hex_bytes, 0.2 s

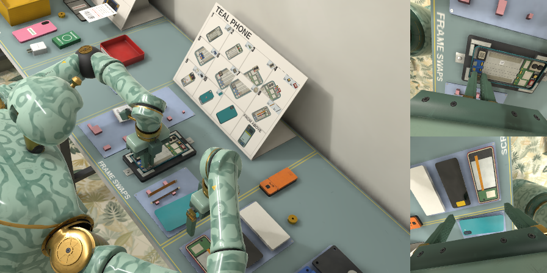R 118 1044 683, -1 100 0, -79 0 -61, 110. L -51 1106 901, 0 100 0, 79 0 61, 9. Base. Camera 1145, 7 74 67, 99 -10 0

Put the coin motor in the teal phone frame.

8008008008008008000007F8803803800800800EB0800800800
